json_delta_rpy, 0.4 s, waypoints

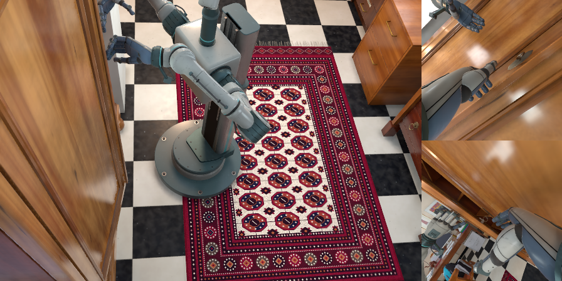R 367 -126 1208, -3 99 -17, 99 0 -15, 93, tips 15 -10 122, 21 103 119, 4 105 123, -13 105 119, -28 101 98. L 499 109 1280, 100 0 -5, 0 100 3, 0, tips 64 -96 80, 23 -75 108, 5 -72 112, -13 -68 106, -31 -66 94. Camera 769 928 2255, -35 -38 -86, -84 54 10

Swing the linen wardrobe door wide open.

{"right": {"position": {"x": 2.9, "y": 3.4, "z": -0.6}, "rotation": {"roll": -0.2, "pitch": 0.2, "yaw": 0.0}}, "left": {"position": {"x": -1.5, "y": 13.1, "z": -2.2}, "rotation": {"roll": -1.1, "pitch": 1.0, "yaw": 0.9}, "thumb": {"thumb_x": -0.1, "thumb_y": -0.1, "thumb_z": 0.2}, "index": {"index_x": 0.4, "index_y": 0.2, "index_z": -0.2}, "middle": {"middle_x": -1.1, "middle_y": -1.5, "middle_z": 1.2}, "ring": {"ring_x": 0.2, "ring_y": 5.7, "ring_z": -0.4}, "little": {"little_x": 0.0, "little_y": 0.1, "little_z": 0.0}}}
